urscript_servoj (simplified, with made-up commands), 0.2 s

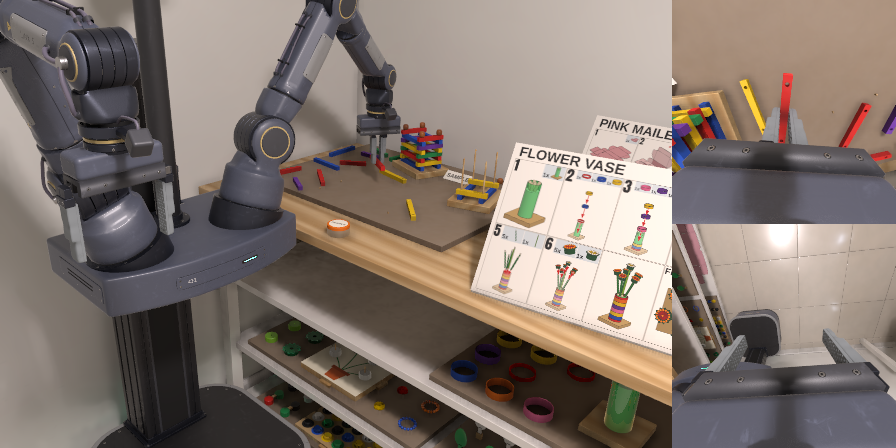R joints 4 10 2 88 -21 82 0, 427 -318 1089, 0 0 -100, 0 -100 0, 110. L joints 74 14 -25 98 11 49 -136, 26 619 902, 0 0 -100, -53 -85 0, 11. Torso joints 495. Base. Camera 1147 -650 1426, -65 65 -39, 70 71 0
right: servoj([0.0744, 0.1733, 0.0288, 1.5341, -0.3591, 1.4279, 0.0048])
right: rq_move(0)
left: servoj([1.2970, 0.2424, -0.4406, 1.7149, 0.1976, 0.8634, -2.3743])
left: rq_move(229)
set_torso([0.495])
set_base([0.000, 0.000, 0.0000])

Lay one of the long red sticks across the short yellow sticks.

left: servoj([1.1915, 0.2164, -0.4026, 1.6490, 0.1039, 0.9412, -2.3289])
left: rq_move(233)
set_base([0.000, 0.000, 0.0001])
